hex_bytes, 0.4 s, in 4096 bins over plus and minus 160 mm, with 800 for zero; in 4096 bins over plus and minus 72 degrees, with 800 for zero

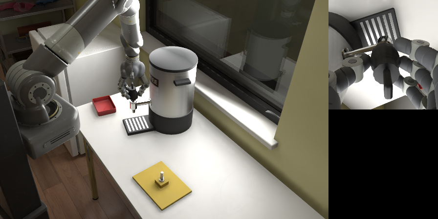R -122 940 1358, 0 100 0, -100 0 2, 40, tips 0 -30 176, 30 24 177, 0 33 179, -30 23 177. Camera 1163, 2 61 79, 100 -3 0

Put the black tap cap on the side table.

8B17E54967F9802997D618008008008007EE7FF8008008008007E97FB
